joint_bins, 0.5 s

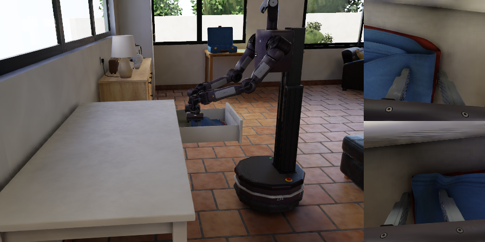R joints 32 -5 -18 45 -7 -76 -64, 582 -94 40, 3 -5 -100, -100 2 -3, 46. L joints 34 -3 -18 43 -14 -75 -60, 589 108 41, 3 5 -100, 100 -2 3, 46. Torso joints 701. Base. Camera 830 2126 771, -7 -95 -31, -100 8 -2

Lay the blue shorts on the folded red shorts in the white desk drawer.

126 131 124 135 130 133 130 118 126 131 124 136 130 133 130 118 128 128 128 128
